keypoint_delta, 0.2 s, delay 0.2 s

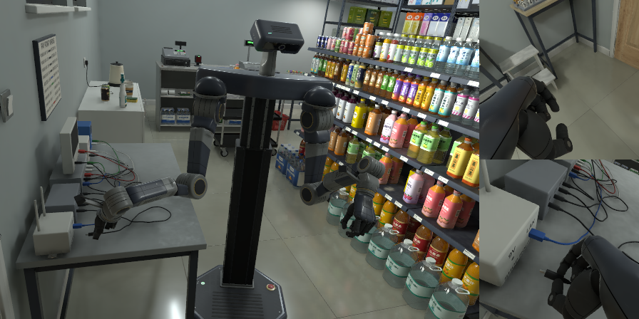R -415 717 981, -31 95 -10, -28 1 96, 0, tips 19 35 106, 19 56 108, 6 45 63, -10 43 56, -22 42 50. L 404 597 944, -34 94 -2, -3 0 100, 10, tips 18 -29 106, 18 -65 108, 6 -44 74, -10 -40 66, -21 -39 60. Base. Camera 752, 4 37 93, 99 -10 0

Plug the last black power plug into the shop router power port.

R467506493495497496494497496t501508496i502492495m500500500r500499500l501500500 L500500500499500504500500495t500501500i500500500m500500500r500500500l500500500 B500500500
